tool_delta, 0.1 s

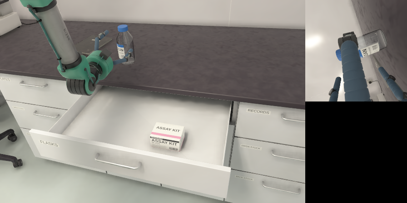R -196 448 1028, 29 0 96, 35 93 -10, 128. Camera 1358, -5 59 81, 100 8 0

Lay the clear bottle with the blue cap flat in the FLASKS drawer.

R500501503500500500500
